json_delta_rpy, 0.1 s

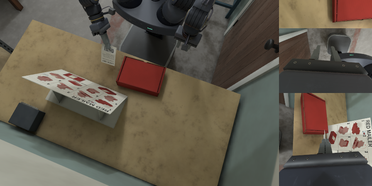R 489 -31 201, 46 56 -68, 78 11 62, 0. L 322 299 186, 0 0 -100, 0 -100 0, 36. Base. Camera 839 305 1049, -23 -11 -97, -44 90 1

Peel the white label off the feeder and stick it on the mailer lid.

{"right": {"position": {"x": 3.0, "y": 25.5, "z": -0.1}, "grip": 0.02}}
